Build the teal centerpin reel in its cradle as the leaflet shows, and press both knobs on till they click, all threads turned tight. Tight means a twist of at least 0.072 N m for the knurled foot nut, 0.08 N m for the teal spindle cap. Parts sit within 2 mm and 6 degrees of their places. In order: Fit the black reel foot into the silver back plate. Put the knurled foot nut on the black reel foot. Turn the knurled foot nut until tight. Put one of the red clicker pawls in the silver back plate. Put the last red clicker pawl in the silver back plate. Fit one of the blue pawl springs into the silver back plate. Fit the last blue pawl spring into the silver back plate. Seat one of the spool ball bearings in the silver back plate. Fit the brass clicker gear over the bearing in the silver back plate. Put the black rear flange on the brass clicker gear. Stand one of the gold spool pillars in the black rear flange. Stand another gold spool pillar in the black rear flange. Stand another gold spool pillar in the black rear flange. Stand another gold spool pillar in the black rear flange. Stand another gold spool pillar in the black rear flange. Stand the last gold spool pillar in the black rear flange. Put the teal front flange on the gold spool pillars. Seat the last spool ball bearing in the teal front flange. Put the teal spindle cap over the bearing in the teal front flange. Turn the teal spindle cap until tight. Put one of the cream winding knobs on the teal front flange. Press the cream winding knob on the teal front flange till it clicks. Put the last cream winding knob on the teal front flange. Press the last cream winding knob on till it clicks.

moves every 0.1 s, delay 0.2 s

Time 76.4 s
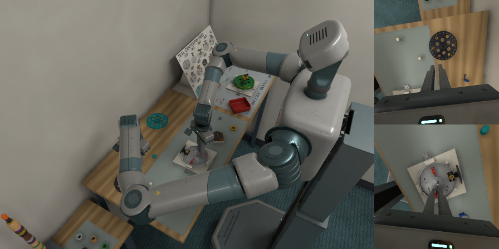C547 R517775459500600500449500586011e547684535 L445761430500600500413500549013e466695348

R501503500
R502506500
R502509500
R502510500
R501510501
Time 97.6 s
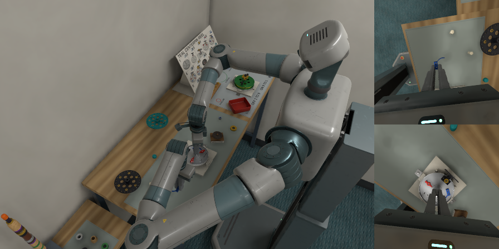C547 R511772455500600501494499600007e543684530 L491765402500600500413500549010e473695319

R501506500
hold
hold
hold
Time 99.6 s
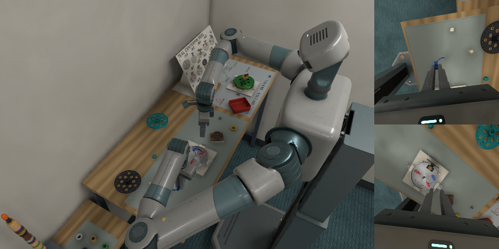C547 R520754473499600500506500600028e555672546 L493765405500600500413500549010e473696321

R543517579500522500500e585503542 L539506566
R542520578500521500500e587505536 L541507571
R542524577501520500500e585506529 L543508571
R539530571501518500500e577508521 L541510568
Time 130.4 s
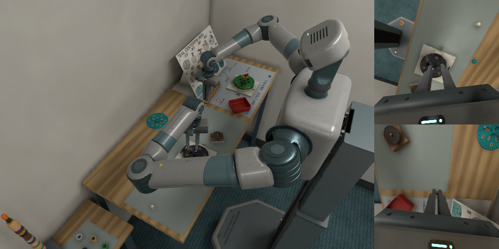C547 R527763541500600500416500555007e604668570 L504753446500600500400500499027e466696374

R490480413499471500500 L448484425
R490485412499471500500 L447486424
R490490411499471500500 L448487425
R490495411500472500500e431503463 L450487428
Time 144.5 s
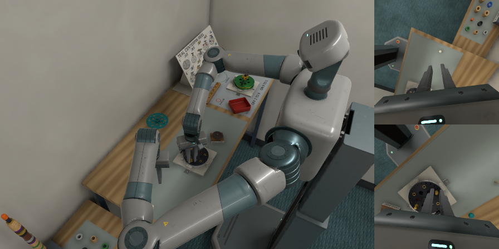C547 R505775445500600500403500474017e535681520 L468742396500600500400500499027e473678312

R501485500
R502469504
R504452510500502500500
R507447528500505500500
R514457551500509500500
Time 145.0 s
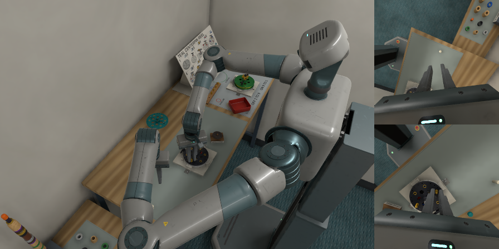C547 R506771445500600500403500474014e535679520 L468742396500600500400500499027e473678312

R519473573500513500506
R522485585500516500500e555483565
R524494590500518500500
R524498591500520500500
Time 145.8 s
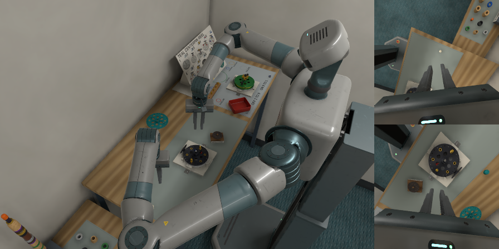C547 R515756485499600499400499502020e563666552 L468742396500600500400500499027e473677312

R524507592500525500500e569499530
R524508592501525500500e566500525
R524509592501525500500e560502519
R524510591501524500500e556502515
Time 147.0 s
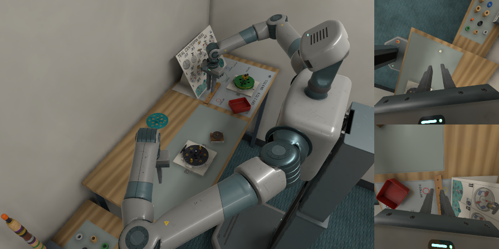C547 R536767569500600499426501567020e616668572 L468742396500600500400500499027e473678312

hold
hold
hold
hold
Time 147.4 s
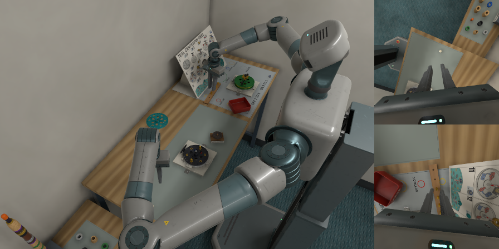C547 R539772577500600500429500570020e617671572 L468742396500600500400500499027e473678312

hold
hold
R500499498
hold
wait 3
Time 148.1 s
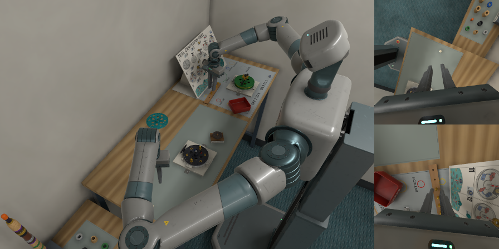C547 R538772576500600500429500570020e617671572 L468742396500600500400500499027e473678312

R501505498
R501510498
R501516499
R501518499500500501500
R501519499
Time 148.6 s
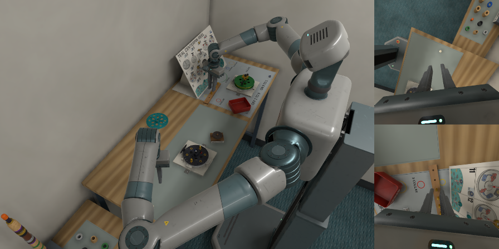C547 R538773576500600500429500570020e616671572 L468742396500600500400500499027e473678312

R501517499
R501511500
R501506500500500500480
R501502499
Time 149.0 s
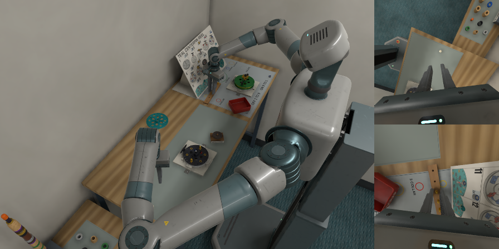C547 R538779576500600500429500570020e615674571 L468742396500600500400500499027e473678312

R501500499
hold
R501498499
R501491498500499500500e498495500
R499481494500498500500e499489501
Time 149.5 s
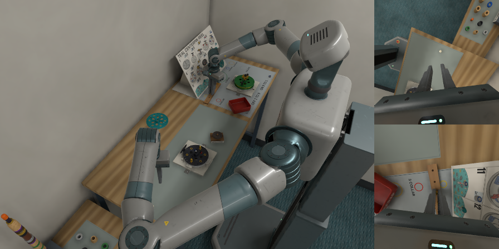C547 R538781576500600500429500570007e615675571 L468742396500600500400500499027e473678312

R495468479500494500500
R490460461500491500500
R484458442500487500500
R480461429500483500500
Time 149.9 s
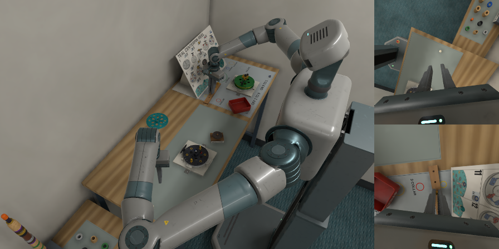C547 R538777574500600500427500569007e615672571 L468742396500600500400500499027e473678312

R479468420500480500500e468487496
R478473416500478500500
R478478414500476499500
R477481413499475499500
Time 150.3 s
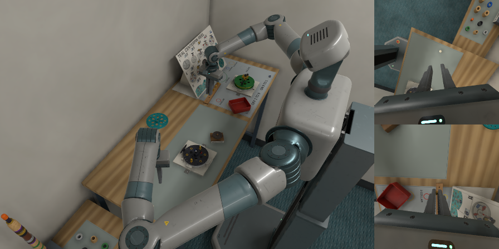C547 R532765555499600501417499556007e611668571 L468742396500600500400500499027e473678312

R477485413499474499500e439497482
R476488412499474500500e436498478
R476491412500474500500e432498473
R477494411500474500500e429500467
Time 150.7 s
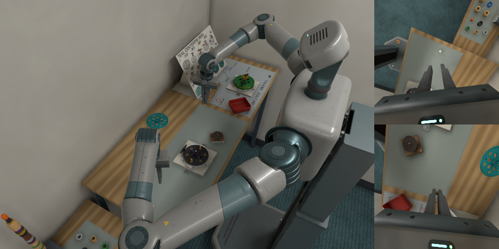C547 R524759529500600501405500532007e595665568 L468742396500600500400500499027e473678312

R477497411500475500500e429503462
R477500411499476500500e429505456
R477505412499477500500e432509452
R477512414499479500500e434515446
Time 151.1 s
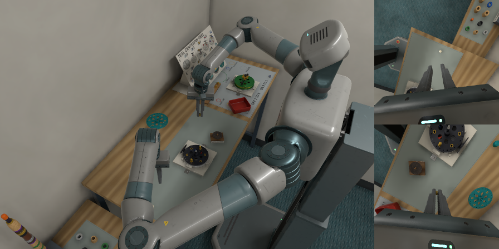C547 R516757501500600501400500505007e573665559 L468742396500600500400500499027e473678312

R480523423499482501500e444522448
R483534435499486501500e454528451
R490537457499490501500
R495534477
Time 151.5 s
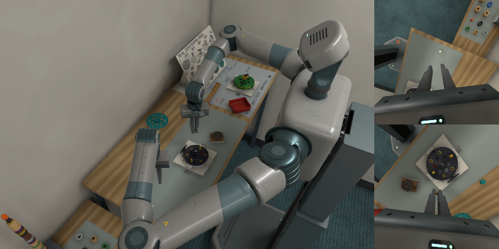C547 R508760475500600501402501482007e552668543 L468742396500600500400500499027e473678312

R499523491
hold
hold
hold
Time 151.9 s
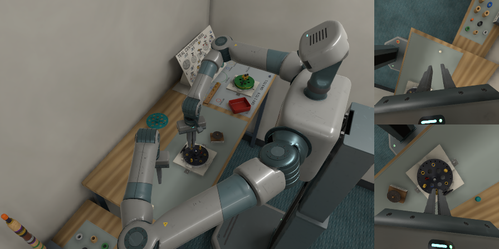C547 R505771464500600500404500473007e545676534 L468742396500600500400500499027e473678312

hold
hold
hold
hold
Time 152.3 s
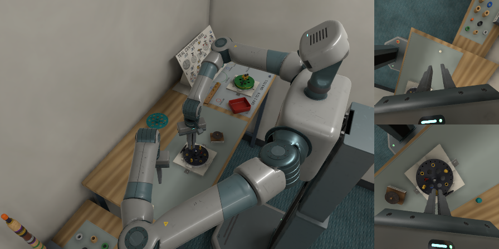C547 R505772463500600500404500473007e545677534 L468742396500600500400500499027e473678312

R502499502
R502499502
R502499502
hold
hold
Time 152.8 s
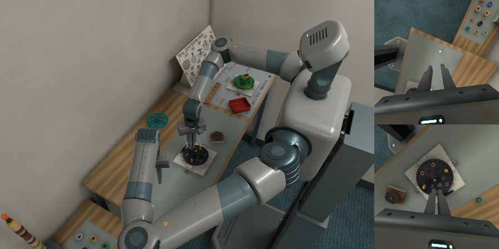C547 R505772464500600500404500473007e545677534 L468742396500600500400500499027e473678312

hold
R502502501
R502504501
R502508501
R502508501
R502507501
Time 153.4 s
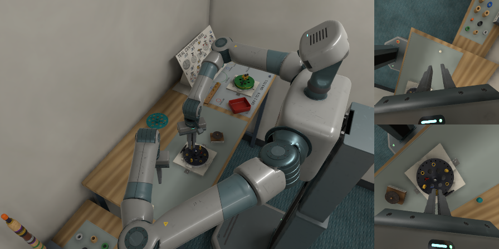C547 R505773464500600500404500473007e545677534 L468742396500600500400500499027e473678312

hold
hold
hold
R501499500
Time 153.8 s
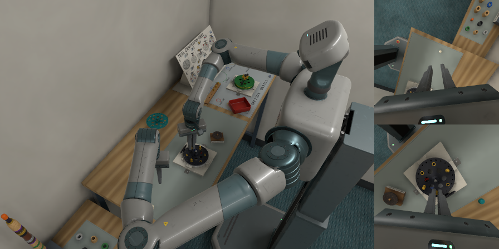C547 R506775464500600500404500473007e545679534 L468742396500600500400500499027e473678312

hold
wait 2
R501499501500500500510
R501499501500500500507
hold
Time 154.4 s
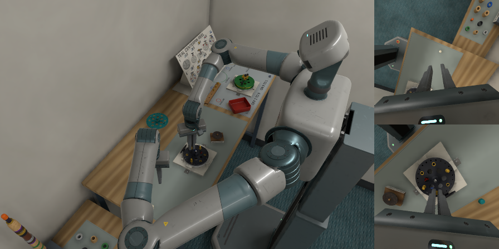C547 R506775464500600500404500473007e545679534 L468742396500600500400500499027e473678312

hold
R502494500
R502486500
R502471502
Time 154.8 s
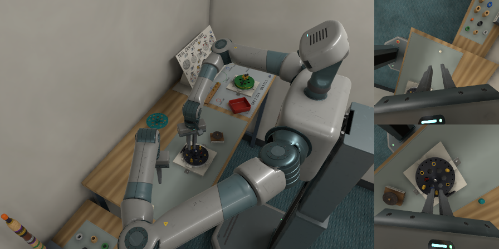C547 R505775464500600500404500473014e545679534 L468742396500600500400500499027e473678312

R503453505500501500500
R507448520500504500500
R514456543500508500500
R521471564500513500506e547478547
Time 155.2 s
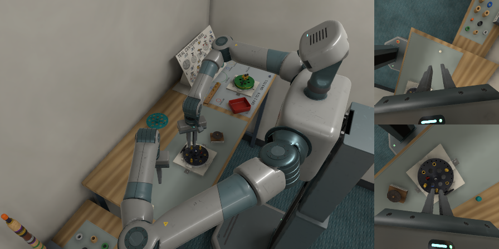C547 R506768465500600500404500473014e546675536 L468742396500600500400500499027e473678312

R526484578500516500500e558485551
R527492584500519500500e564488550
R528498585500521500500
R527501585500522500500
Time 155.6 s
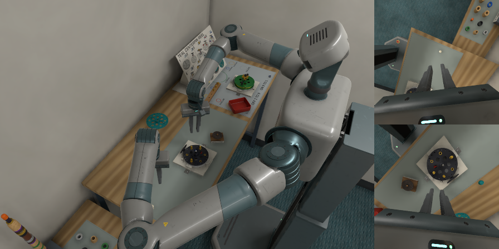C547 R510757481499600500401499484020e558666548 L468742396500600500400500499027e473678312

R527503585501524500500
R527505586501525499500
R528507586501526499500e564501525
R528507585500526500500e561501520
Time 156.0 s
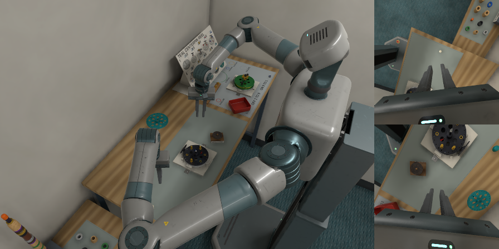C547 R519757507499600500400499507020e580665562 L468742396500600500400500499027e473678311

R527508585501525500500e556500516
R527509585501525500500e551502512
R527511585501524500500e546502509
R527512585500523500500
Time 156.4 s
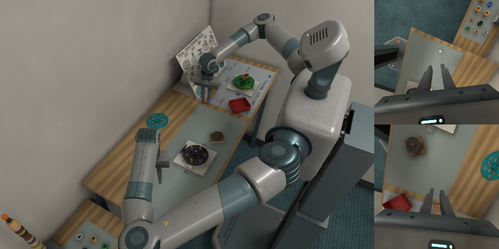C547 R527759534500600500406500535020e600665569 L468742396500600500400500499027e473678311

R527514585501521500500
R526515582501519500500
R525518577501516500500
R521520564501512500500
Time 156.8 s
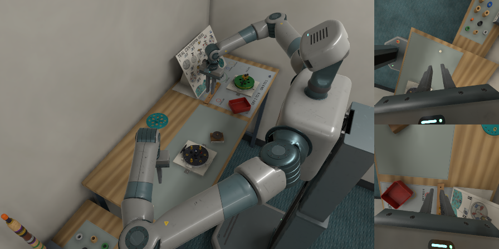C547 R535763560500600500418500557020e615666572 L468742396500600500400500499027e473678312

R515521544501508500500
R509518525501505500500
hold
R502505504
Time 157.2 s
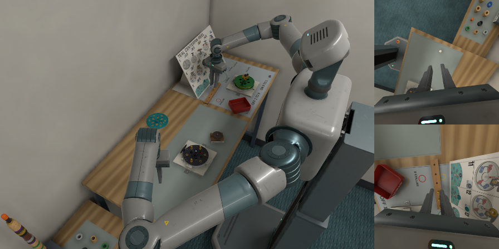C547 R542769582500600500427500569020e620669572 L468742396500600500400500499027e473678312

hold
hold
hold
hold
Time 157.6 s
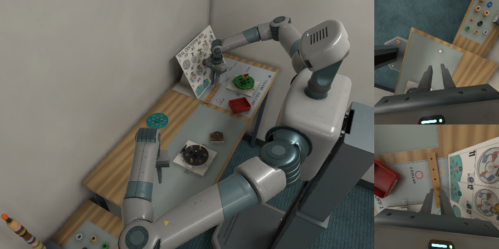C547 R543772585500600500429500570020e620671572 L468742396500600500400500499027e473678312

hold
R500498498
R500498497
hold
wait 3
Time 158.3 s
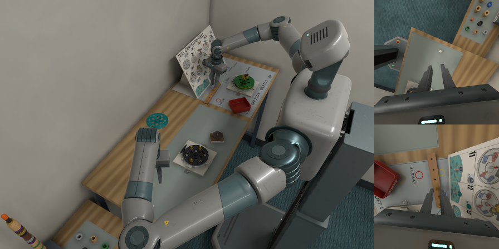C547 R543772584500600500429500570020e620671572 L468742396500600500400500499027e473678312

R500504499
R500510499
R500516500e490505499
R501519500
R501519499500499501500
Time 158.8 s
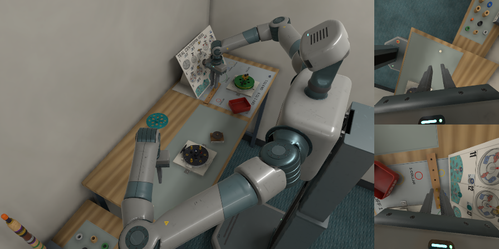C547 R542774584500600500429500570020e620671572 L468742396500600500400500499027e473678312

R501517499
R501512499
R501506499500500500480
hold
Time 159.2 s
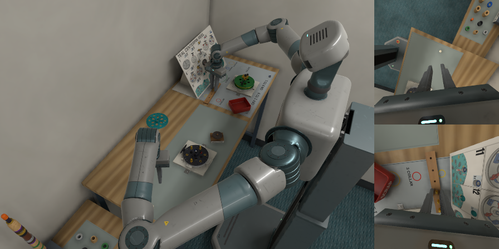C547 R542780584500600500428500570020e618673572 L468742396500600500400500499027e473678312

hold
hold
R501498499
R500491498
R500481493500498500500
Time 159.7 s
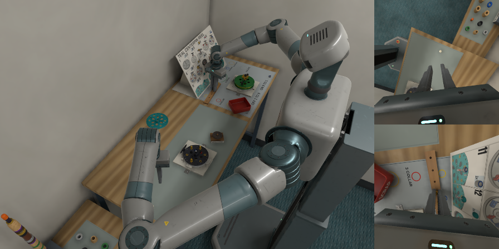C547 R542781584500600500429500570007e617674571 L468742396500600500400500499027e473678312

R497469478500495500500
R494461460500491500500
R490460440500487500500
R488463427500483500500e490486500
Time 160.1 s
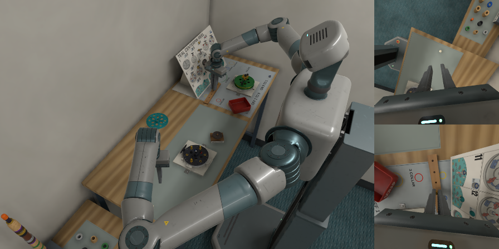C547 R542776581500600500427500568007e619672572 L468742396500600500400500499027e473678312

R487469419500481500500e482488499
R486473415499479500500e474488498
R486478413499477500500
R486481412499475499500
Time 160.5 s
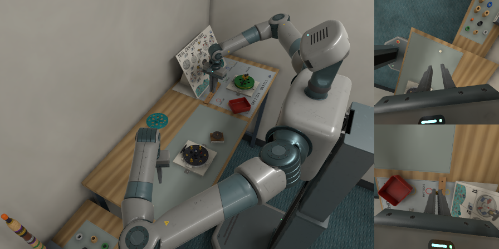C547 R538765559499600501416499554007e618667572 L468742396500600500400500499027e473678312

R486483411499474499500
R486485411500473500500e443496487
R486487411499473500500e438496483
R487489411500472500500e434498479
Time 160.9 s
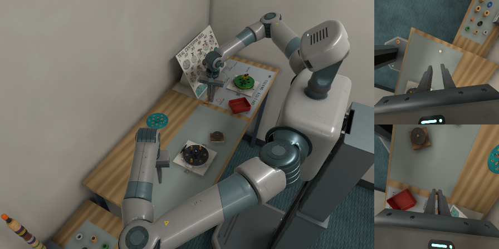C547 R533759532500600501405500530007e606665571 L468742396500600500400500499027e473678312

R487491411499472500500e430499473
R486493411499472500500
R486495411499473500500
R487497410500474500500
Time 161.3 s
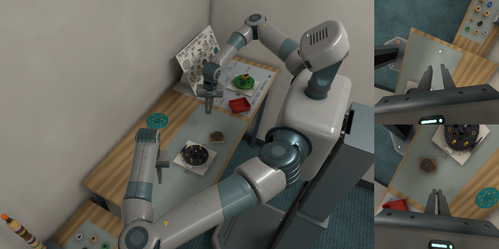C547 R528755505500600501400500500007e586664565 L468742396500600500400500499027e473678312

R487500410500476500500e425506448
R486502410499477500500e427508440
R486508411499479500500e432510437
R487514414499481500500
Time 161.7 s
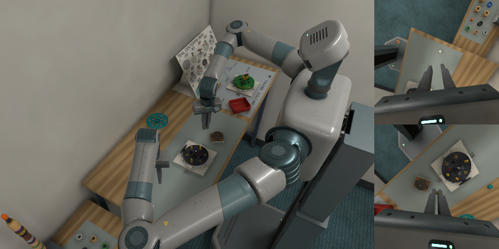C547 R522755477500600501404500473007e562665552 L468742396500600500400500499027e473678312

R489527426499484501500
R492539442499487501500
R496541464
R499536481
